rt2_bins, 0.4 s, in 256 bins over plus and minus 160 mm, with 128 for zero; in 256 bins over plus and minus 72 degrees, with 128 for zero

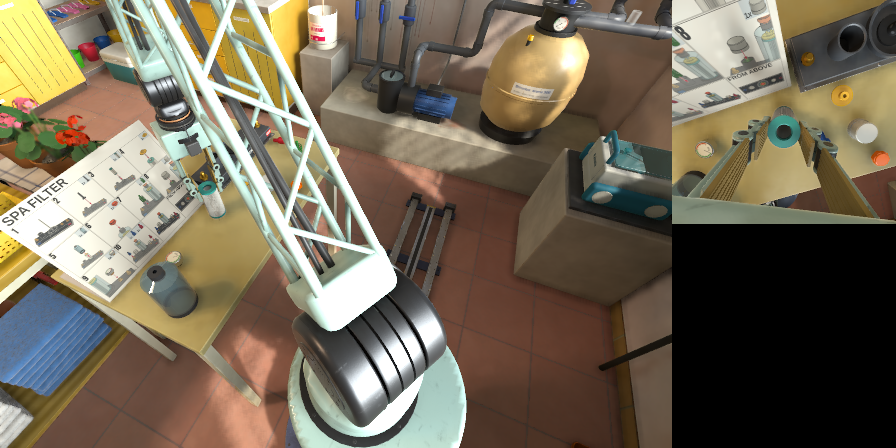R 660 -351 913, 0 0 -100, -45 -89 0, 53. Base. Camera 10 141 1623, 25 -57 -78, -92 -40 0

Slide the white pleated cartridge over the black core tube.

0 128 128 128 128 128 128 173 128 128 128
